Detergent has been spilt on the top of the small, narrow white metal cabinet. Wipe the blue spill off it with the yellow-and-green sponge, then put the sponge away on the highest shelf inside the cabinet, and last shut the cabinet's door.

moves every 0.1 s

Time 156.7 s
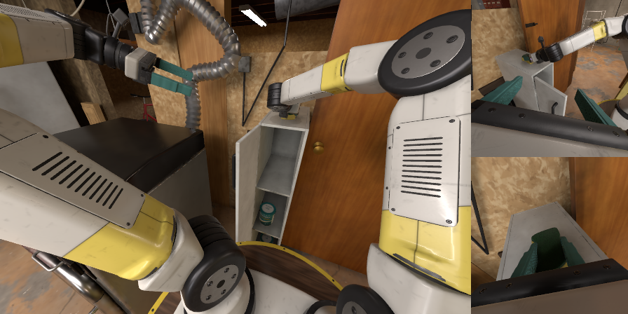C530 R566552449546540579586500450046e571502318 L466513381589538525517523404110e429503281

R512502493
R512501490
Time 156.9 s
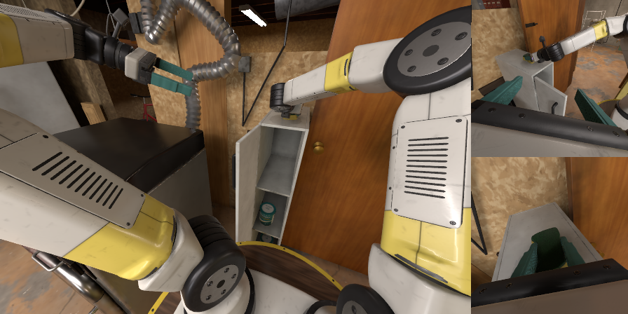C530 R568552448546540579586500450046e572501317 L466513381589538525517523404110e429503281

R509501486
R501502481
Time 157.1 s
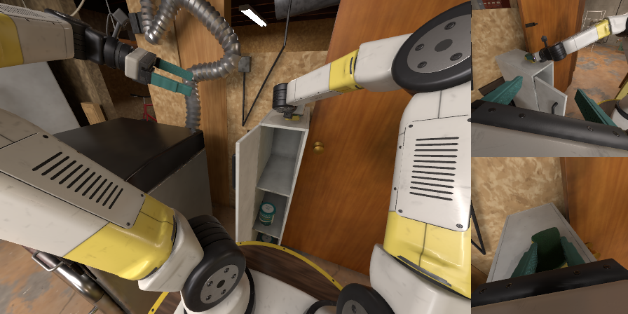C530 R570552445546540579586500449046e573500314 L466513381589538525517523404110e428503281

R494502478
R490502477
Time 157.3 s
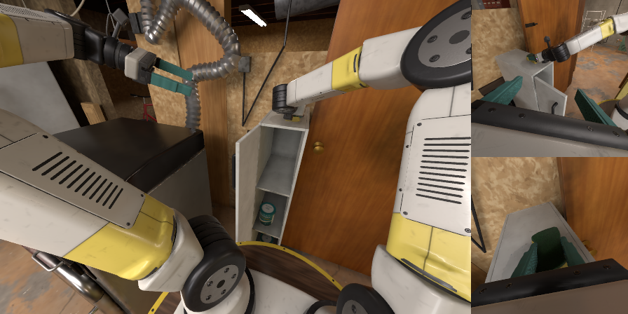C530 R568552441546540579586500449046e573498311 L466513381589538525517523404110e428503281

R488501476
R487501476
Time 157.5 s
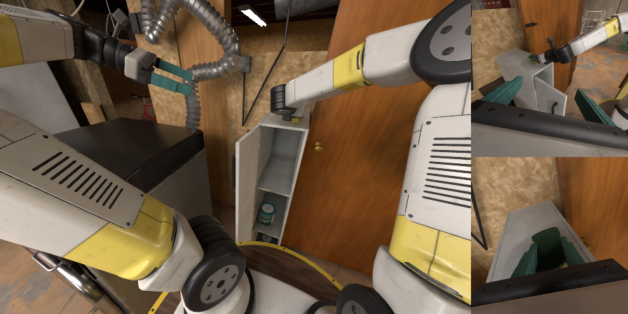C530 R566552437546540579586500449046e572496308 L466513381589538525517523404110e428503281

R487501476
R487501476
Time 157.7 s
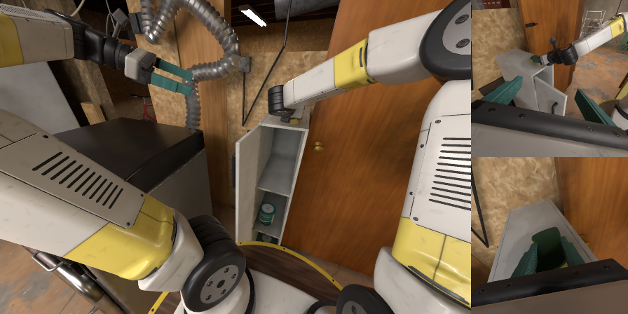C530 R563552431546540579586500449046e571495305 L466513381589538525517523404110e428503281

R487496475
R487484474
